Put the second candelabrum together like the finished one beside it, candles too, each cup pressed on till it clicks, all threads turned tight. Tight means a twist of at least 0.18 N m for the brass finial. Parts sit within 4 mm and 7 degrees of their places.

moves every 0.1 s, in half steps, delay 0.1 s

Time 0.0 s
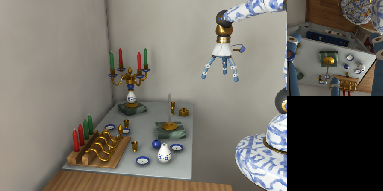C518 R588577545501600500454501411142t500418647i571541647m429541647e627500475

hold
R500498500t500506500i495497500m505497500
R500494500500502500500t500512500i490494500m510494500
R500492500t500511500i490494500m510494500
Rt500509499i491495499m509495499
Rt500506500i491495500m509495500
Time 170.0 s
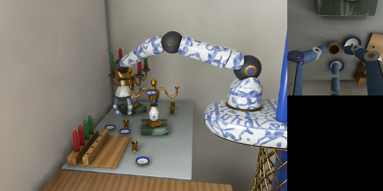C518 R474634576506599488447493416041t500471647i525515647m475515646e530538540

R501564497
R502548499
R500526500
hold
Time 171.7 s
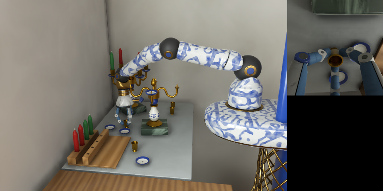C518 R474644575506599488447493416021t500482646i515509646m481510646e529544541

R487468505m526485483
R471442514i476485483m527485483
R455418526t500520489i475485482m528485482
R456398540t500522487i472483479m531483479
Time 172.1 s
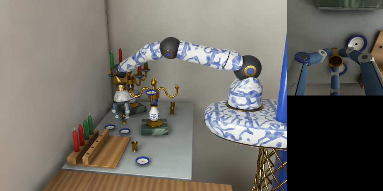C518 R469633578506599488447493416021t500482646i514509646m482511646e530544544

R473386548502502499500t500525485i469481475m533481475
R498380552t500526484i468481474m535480474
R523380551500504500500
R546380543500504500500e525428504
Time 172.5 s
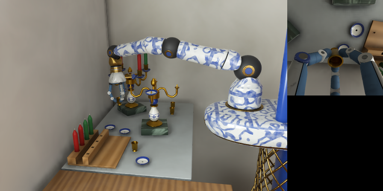C518 R467609588507599489445494417021t500483646i514509646m482511646e533542553

R566386533
R580394518502502499500
R595402507502504499500
R602412489
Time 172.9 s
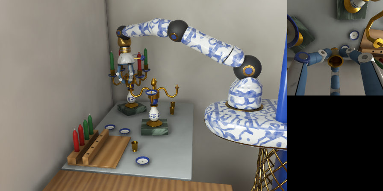C518 R483587593506599489443495418021t500483646i514509646m482511646e541519547

R606420471502502499500
R602428449502502499500e581402432
R599438428501504497500
R587450407
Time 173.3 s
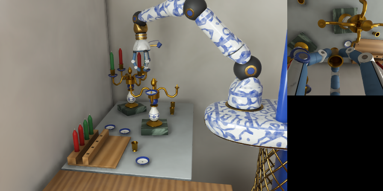C518 R504572584505599490441495419021t500483646i514509646m482511646e559498534

R571464391501502497500
R547480375501502497500
R524494366501504497500
R496508366
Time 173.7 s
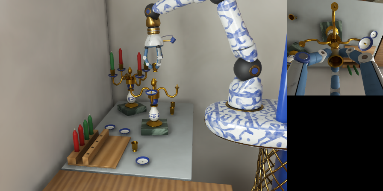C518 R514567560504600492439496421021t500483646i514509646m482511646e580486524

R474522372e508500465
R465534393499502498500
R469542423499502498500
R479534459
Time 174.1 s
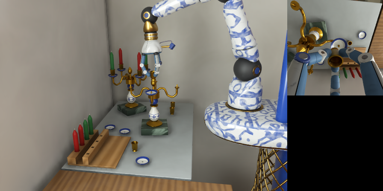C518 R508573538506600492438497421021t500483646i514509646m482511646e579487518

R491516484
R498504497
hold
hold
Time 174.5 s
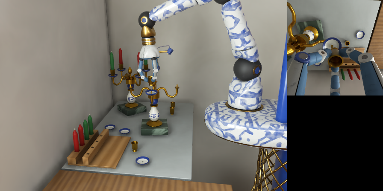C518 R507575536506599492438497421021t500483646i514509646m482511646e577488517

R501510502506500503500t499528481i465480470m537480469
R503522501511500507500t499529481i465479469m538479468
R503526501508500507500t499529481
R501522502504500502500i464479469
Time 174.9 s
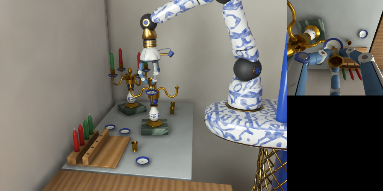C518 R507579536502600497438499421020t500483645i514509646m482511646e579487516

R499516503
R498512501
R500512500
R500512500
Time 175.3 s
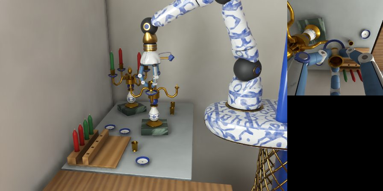C518 R507582536502600497438499421020t500483645i514510646m482511646e577488516

R501516502
R501522502
R501526502
R501524502
